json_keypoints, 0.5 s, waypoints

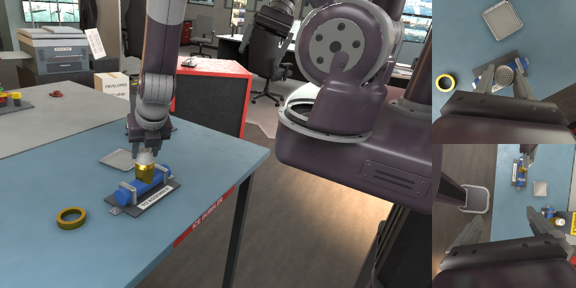R 320 -172 366, 9 46 -88, 94 25 23, 94. L 467 122 128, 39 -26 -88, -56 -83 0, 42. Base. Camera 1 617 490, 42 -79 -44, -85 -51 11
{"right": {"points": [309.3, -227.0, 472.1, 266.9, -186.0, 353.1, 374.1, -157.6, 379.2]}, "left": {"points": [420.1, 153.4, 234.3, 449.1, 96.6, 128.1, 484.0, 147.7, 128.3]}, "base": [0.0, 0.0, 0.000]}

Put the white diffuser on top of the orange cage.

{"right": {"points": [310.1, -226.8, 472.0, 267.6, -185.9, 353.0, 374.9, -157.5, 379.0]}, "left": {"points": [420.1, 153.2, 233.5, 445.0, 90.8, 127.1, 487.8, 153.4, 127.4]}}
